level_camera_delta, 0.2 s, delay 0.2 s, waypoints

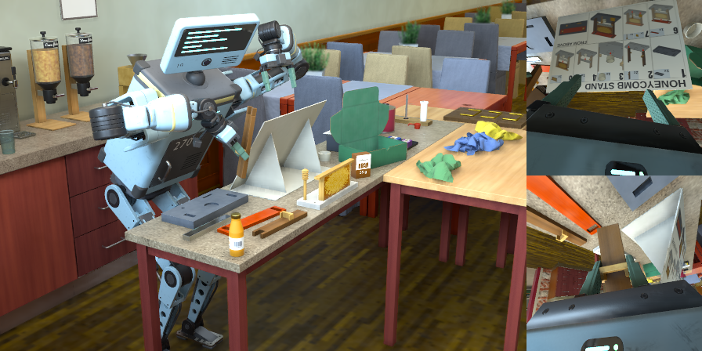R -80 593 2082, 55 78 28, -45 0 89, 41. L 60 439 2455, 19 94 -27, 81 0 59, 110. Base. Camera 791, 0 31 95, 100 1 0

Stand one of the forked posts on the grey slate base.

R455573567514442484490 L500500500 B501501500
